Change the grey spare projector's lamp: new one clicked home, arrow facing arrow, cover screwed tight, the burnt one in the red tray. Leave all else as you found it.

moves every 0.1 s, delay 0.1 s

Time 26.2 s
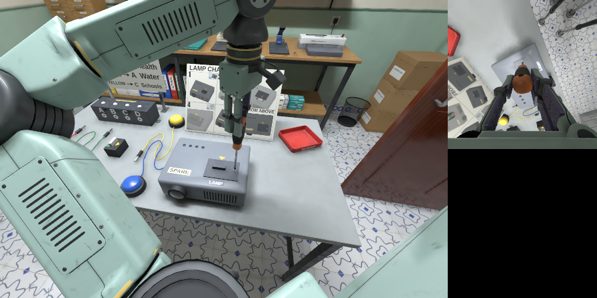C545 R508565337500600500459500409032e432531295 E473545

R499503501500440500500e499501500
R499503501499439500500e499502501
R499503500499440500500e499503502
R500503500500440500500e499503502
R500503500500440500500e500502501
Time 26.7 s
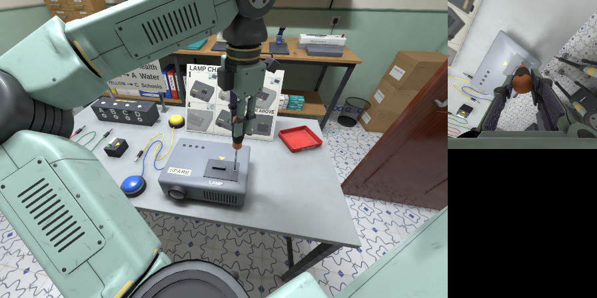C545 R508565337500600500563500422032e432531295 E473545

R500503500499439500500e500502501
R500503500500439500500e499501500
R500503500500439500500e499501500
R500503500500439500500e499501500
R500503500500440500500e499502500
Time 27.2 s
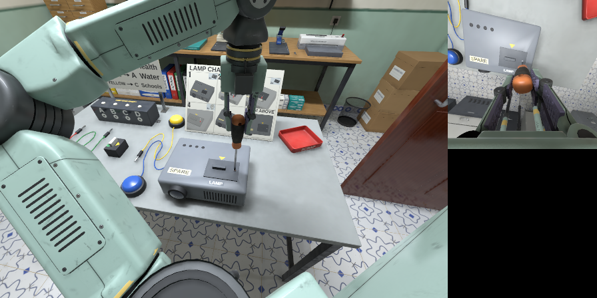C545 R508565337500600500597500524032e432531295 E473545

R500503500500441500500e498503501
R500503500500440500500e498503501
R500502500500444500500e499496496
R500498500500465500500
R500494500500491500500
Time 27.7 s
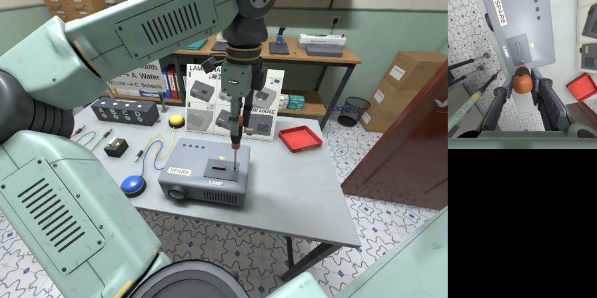C545 R508565336500600500528500596032e433530294 E473545

R500494500500523500500
R500498500500547500500
R500500501500558500500
R500500501500559500500
R501500500500560500500e502515513
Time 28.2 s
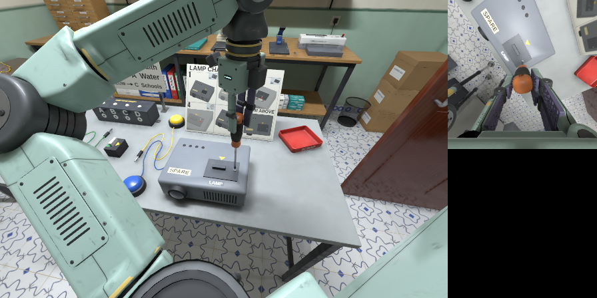C545 R507563336500600500580500560032e433540303 E473545

R501500500500560500500e501502502
R500500500500558500500e500496497
R500500500500558500500e500496497
R500500500500560500500e500497498
R500500500500560500500e501503503
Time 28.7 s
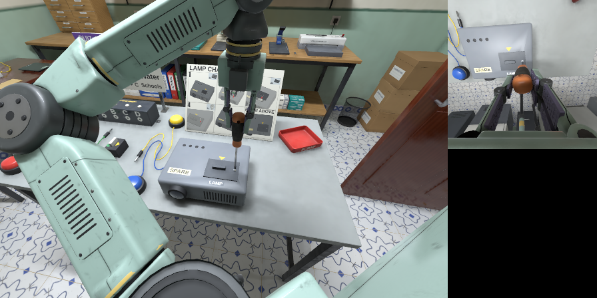C545 R508563337500600500589500454032e433540303 E473545

R500500500500559500500e501503503
R501500500500559500500e501499500
R501500500500559500500e500497498
R500499500500559500500e500497498
R500499500500559500500e500498499
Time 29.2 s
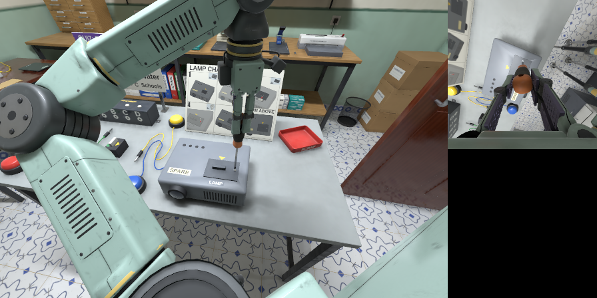C545 R508563337500600500497500400032e433540303 E473545

R500500499500559500500e501502502
R500500499500559500500e501503503
R500500500500560500500e500500500
R500500500499559500500e500497498
R500500499499560500500e500498498
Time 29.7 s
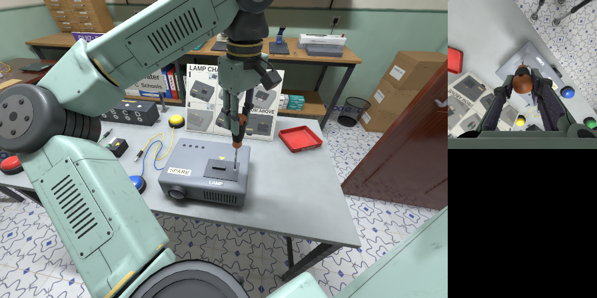C545 R508563336500600500409500458032e433540303 E473545

R500500500500560500500e500503502
R499500500501556500500e500503502
R500500500500535500500e499501500
hold
R500499500500502500500
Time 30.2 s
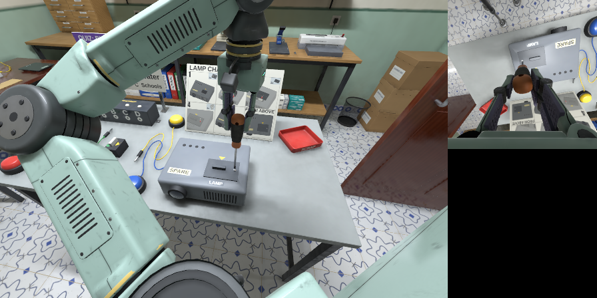C545 R508563336500600500409500542032e433541304 E473545

hold
R500501500
R500505499
R500508499500495500500
R500506500500475500500
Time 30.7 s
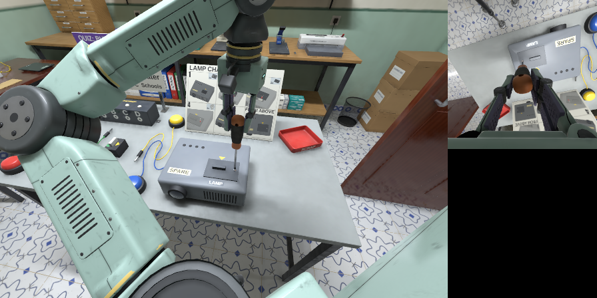C545 R508564336500600500408500540032e433541303 E473545

R501503500500454500500
R501503501500444500500
R501503501500440500500e500481484
R500503501500439500500e500494495
R500503501500439500500e500501501
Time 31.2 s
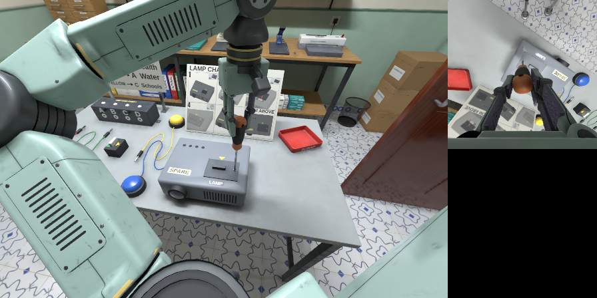C545 R508565336500600500411500455032e432532296 E473545

R500503501500439500500e500503502
R500503501500440500500e500499498
R499503501500440500500e500497497
R499503501500441500500e499499499
R499503501500440500500e499501501
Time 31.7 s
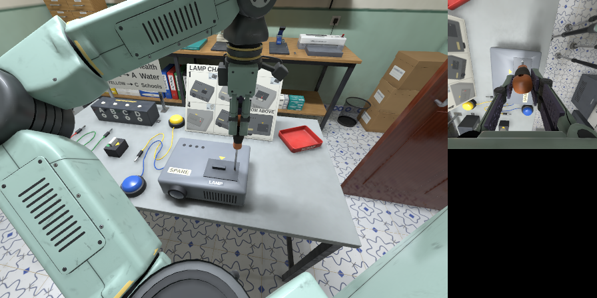C545 R508565337500600500512500401032e432531296 E473545

R499503501500439500500e499503501
R499503500500439500500e499504501
R499503500500440500500e499503501
R499503500500441500500e499502501
R500503500500439500500e499497497
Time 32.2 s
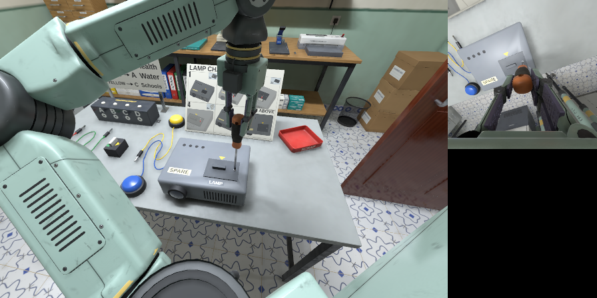C545 R508564337500600500591500457032e432532296 E473545

R500503500500439500500e499496496
R500503500500440500500e499500499
R500503500500441500500e498503501
R500503500500439500500e498503500
R500503499500439500500e498502499
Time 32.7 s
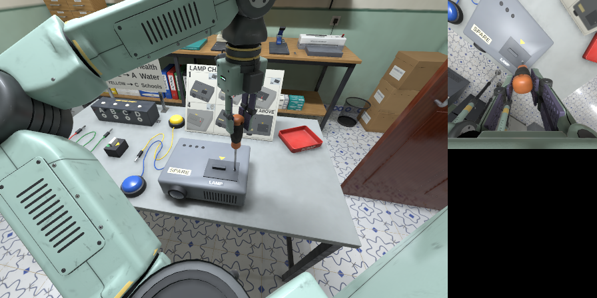C545 R507564337500600500571500571032e432531295 E473545

R500502499501443500500e499498497
R500498500500464500500
R500494501500490500500
R500494500500522500500
R500497500500547500500
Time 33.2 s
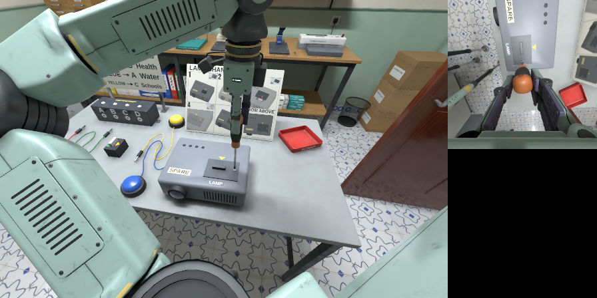C545 R507563336500600500538500592032e432531295 E473545

R500500501500557500500
R500500501500560500500e502523519
R500500501500560500500e502514512
R500500501500559500500e502505505
R501500501500559501500e501498500
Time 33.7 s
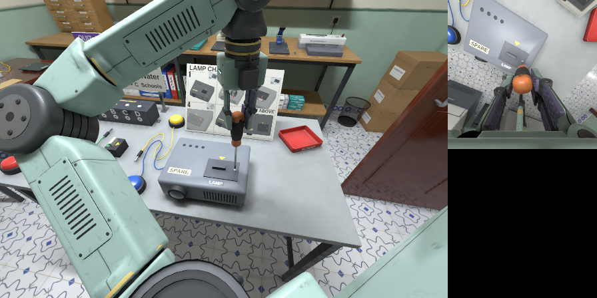C545 R507563337500600500598500519032e433540303 E473545

R501500500500559501500e501497499
R501500500500558500500e500498499
R501500500500560500500e499500499
R501500500500560500500e500499499
R501500500500560500500e500500500
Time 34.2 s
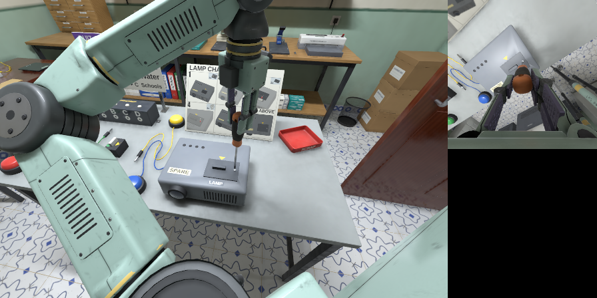C545 R508563337500600500551501414032e433540303 E473545

R500500500499560500500e500501501
R500500499499560500500e500500500
R501500499500559500500e500499499
R501499499500560500500e500499499
R500499499500559500500e500501501
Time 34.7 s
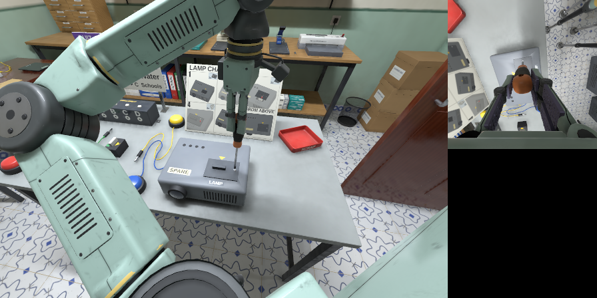C545 R508563337500600500455500411032e433540303 E473545

R500500499500560500500e499502501
R500500499500560500500e499500500
R500500500500559500500e500498498
R499500500500559500500e500498498
R499500500500555500500e500502501
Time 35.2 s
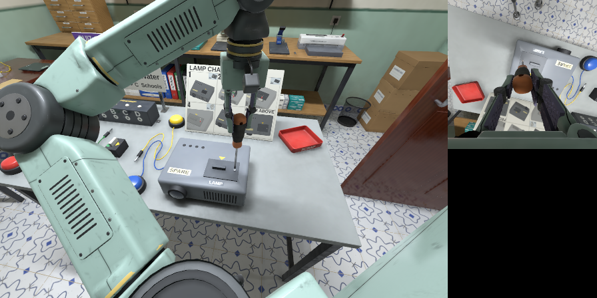C545 R508563336500600500401500514032e433540303 E473545

R499499499500534500500
R500500499500512501500
R500500500
R500500500500500500500
hold
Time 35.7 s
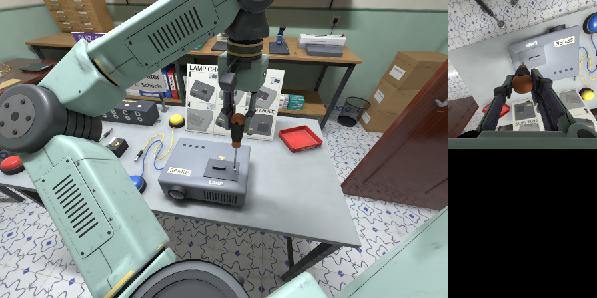C545 R508563336500600500410500543032e433541304 E473545

hold
R501501499500499500500
R501505499
R500508500500495500500
R500506501500476499500
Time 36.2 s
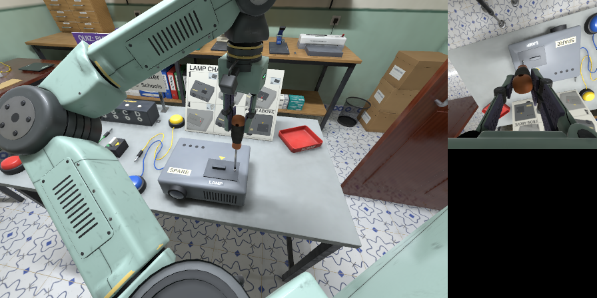C545 R508564336500600500408500539032e433542304 E473545

R501503501500455500500e497476480
R501503501500444500500
R501503501500440500500e500483485
R501503501500440500500e500496497
R501503502499439500500e500502502
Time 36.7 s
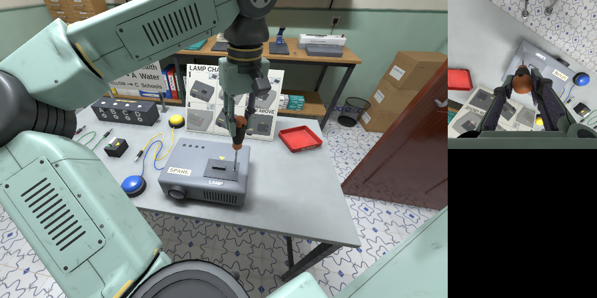C545 R508564336500600501416500446032e433532296 E473545

R500503502499439499500e499503502
R500503502500439499500e499499498
R499503502500440500500e499498497
R499503501500440500500e499500499
R499503501500440500500e499502500
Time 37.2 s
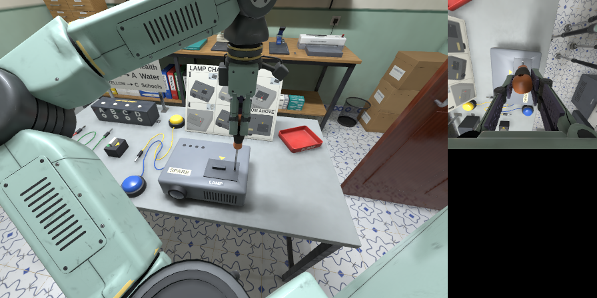C545 R508564337500600500514500401032e433531296 E473545

R499503501500441500500e499503501
R499503501499439500500e499504502
R499503500499441500500e498503501
R499503500500440500500e498498497
R499503499500439499500e498498496
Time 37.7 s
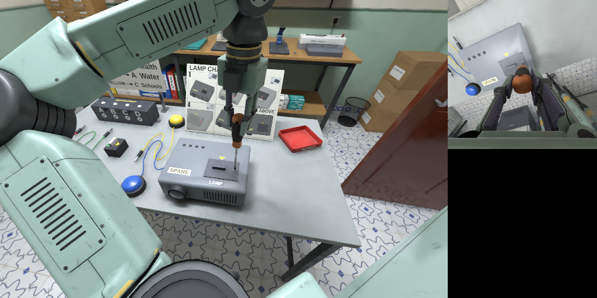C545 R508564337500600500591500458032e433532296 E473545

R499503499500440499500e498501498
R500503499499440499500e498503500
R500503499499440499500e498503501
R500503499500441499500e498503501
R500503499500439499500e498503500
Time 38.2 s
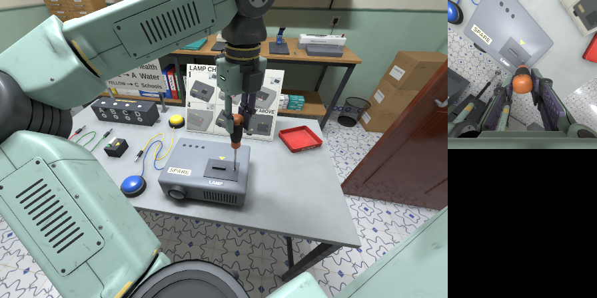C545 R507564336500600500570500571032e432531295 E473545

R501502500500443499500e499499497
R501498500500465499500
R500494500500492500500
R500494501500522500500
R500497501500546500500
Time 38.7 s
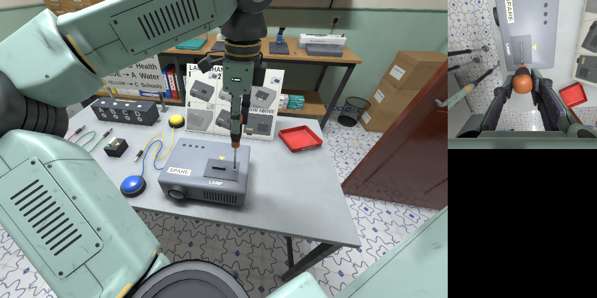C545 R507562336500600500539500592031e432531295 E473545

R500500502500557500500
R500500501500559500500e501523519
R500500501500559500500e502511510
R501500501500559500500e501502503
R501500501501559500500e501498500
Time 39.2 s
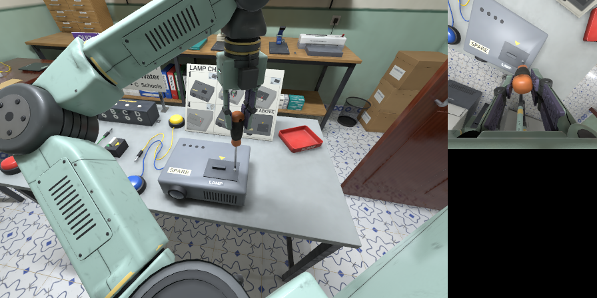C545 R507562337500600500598500519031e433540303 E473545

R501500501501559500500e501499500
R501500500500559500500e501500501
R502500500500559500500e501500501
R501500500500558500500e501499500
R501500500500560500500e501498499
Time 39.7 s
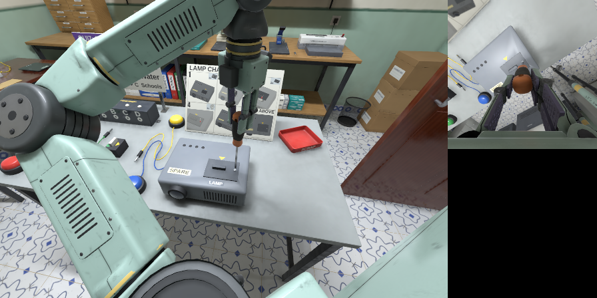C545 R508563337500600500551500414031e433540303 E473545

R501500499500560500500e500498499
R501500499500560500500e500500500
R501500499500559500500e500500500
R501500499500560500500e500500500
R500499499500560500500e500501501
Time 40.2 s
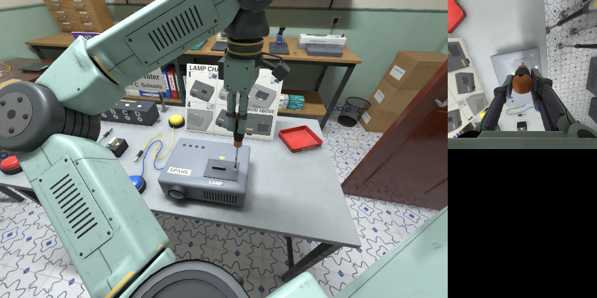C545 R508563337500600500445500416031e434540303 E473545

R500499499500560500500e500502501
R500500499500559500500e499500499
R499500498500559500500e499499498
R499500499500560500500e498499498
R499500499500555500500e499502501
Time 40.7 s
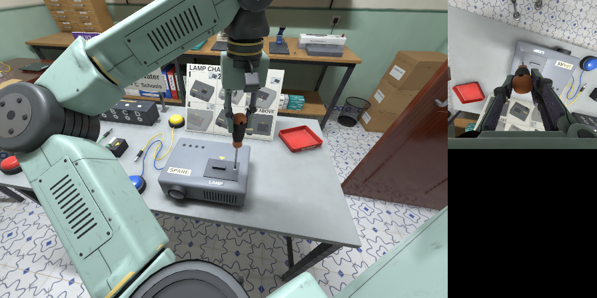C545 R508563336500600500401500513031e433540303 E473545

R499500500500535500500
R500500500500513500500
hold
hold
hold
hold
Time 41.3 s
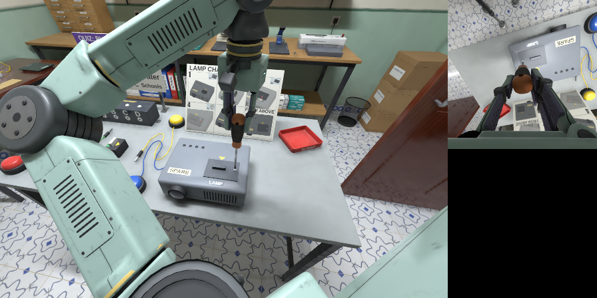C545 R508563336500600500410500543031e433541304 E473545

R500504499
R500508499501495500500
R500507500501475500500e496488488
R501504501500454500500e497475479
R501503501500443500500e500472477
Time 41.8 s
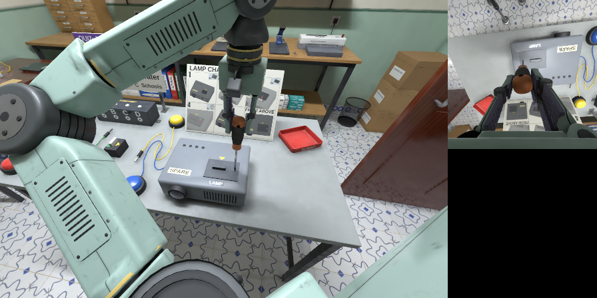C545 R508565336500600501400500509032e432537300 E473545

R501503502500440500500e501483486
R501503502500439500500e501496497
R500503502500440500500e500502502
R500503502500440499500e499503502
R499503502500439499500e499503502
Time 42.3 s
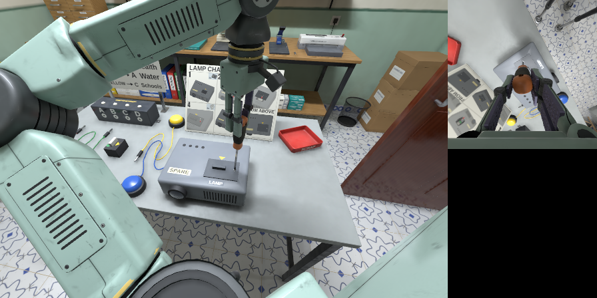C545 R508564337500600500448500414031e433532297 E473545

R499503502500440499500e499499498
R499503502500440500500e499498497
R499503501500441500500e499500499
R499503501500440500500e498503501
R499503501500439499500e498504501
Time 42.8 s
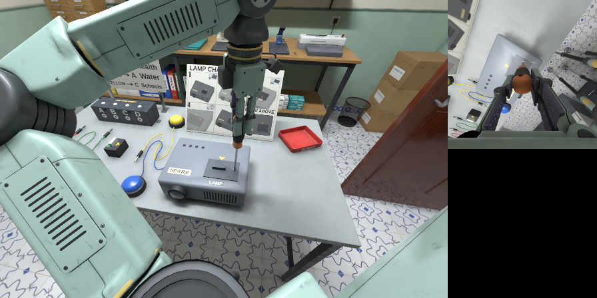C545 R508564337500600500555500416031e433532296 E473545

R499503501500440499500e498504501
R498503500500440500500e498499496
R499503499500440500500e498497495
R499503499500440500500e498500498
R499503499500440499500e498503500
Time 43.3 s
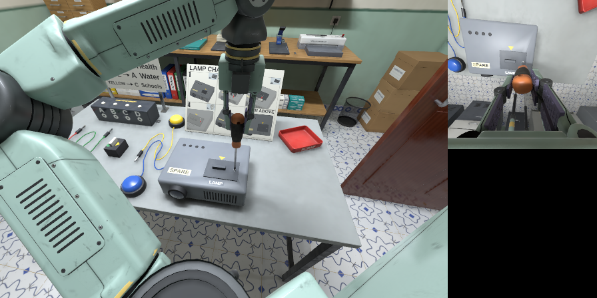C545 R507564337500600501599500513031e432531295 E473545

R499503499500440499500e498504501
R500502499500441499500e498503501
R501502499500441499500e499502501
R501502499500444499500e499498497
R501502500500464499500
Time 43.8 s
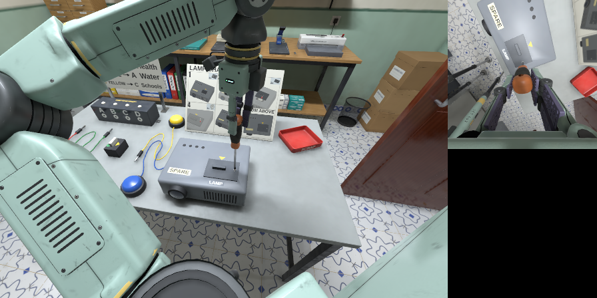C545 R507564336499600500534500594031e432531295 E473545

hold
hold
R500503500
hold
R500502500
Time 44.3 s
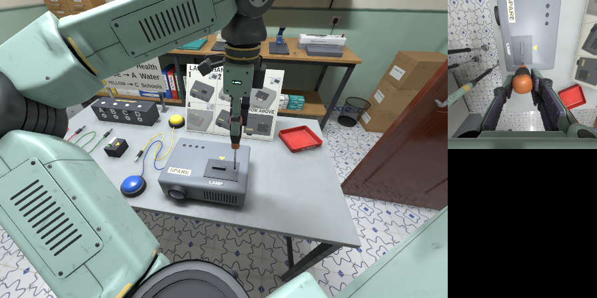C545 R507564336500600500523500597031e432530294 E473545

R500498501
R500494501500504500500
R500494501501525500500e500513513
R500497501501547500500e500526523
R500500502500557500500
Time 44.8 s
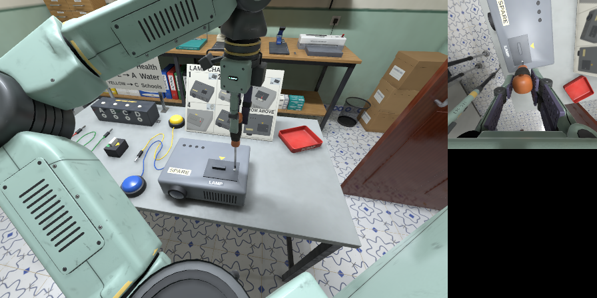C545 R507562336500600501557499582031e432535299 E473545

R500500502499558501500e503518517
R501500501500559501500e502505506
R501500501500559500500e501499500
R501500501500559500500e500498499
R501500501500559500500e501498500
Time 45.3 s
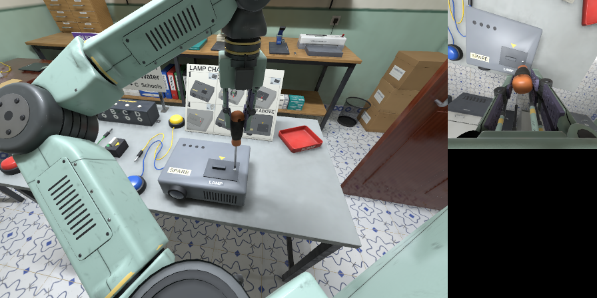C545 R507562337500600500600500497031e433540303 E473545

R502500500500560500500e501501502
R502500500500560500500e502501502
R502500500500560500500e501499500
R501500499500559500500e500497498
R501499499500560500500e501502502
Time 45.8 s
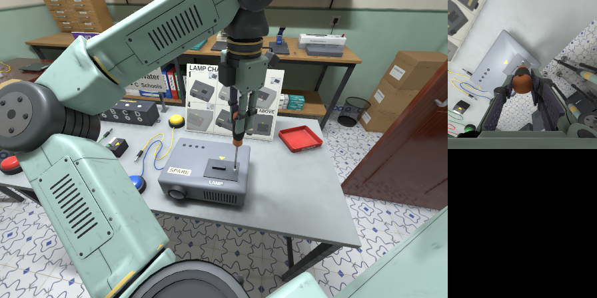C545 R508563337500600500531500405031e434539303 E473545

R501499499500559500500e501503503
R501500499500559500500e500500500
R501500498500559500500e499498498
R500500498500560500500e499497497
R500500499500560500500e500501501
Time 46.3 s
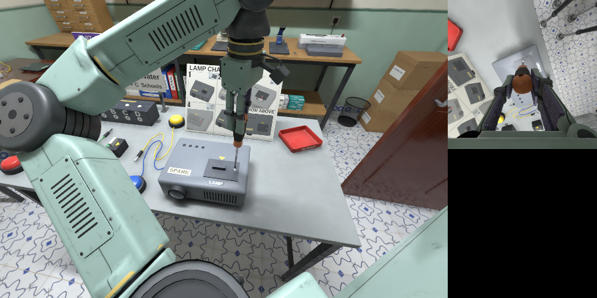C545 R509562336500600500436500423031e434540304 E473545

R499500499500560500500e500503502
R499500499500560500500e499501500
R499499499500559500500e499499498
R499500499500555500500e499496496
R499505499500534500500e497497495
